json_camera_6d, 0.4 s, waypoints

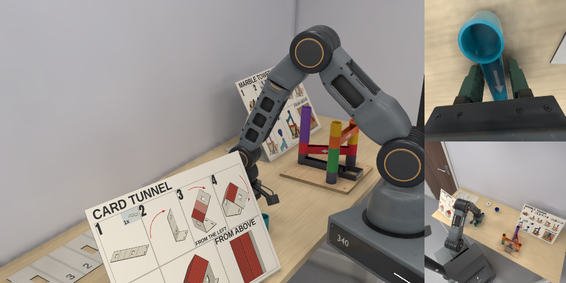R 86 209 1453, 0 93 38, -58 31 -76, 41. Base. Camera 765, 0 -93 -38
{"arm": {"position": [0.086, 0.209, 1.453], "rotation": [0.817, 0.216, -0.535, -0.577, 0.311, -0.756], "gripper": 0.041}, "base": [0.000, 0.000, 0.000]}

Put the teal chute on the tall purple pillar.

{"arm": {"position": [0.086, 0.209, 1.453], "rotation": [0.821, 0.214, -0.529, -0.571, 0.312, -0.759], "gripper": 0.001}, "base": [0.000, 0.000, 0.001]}
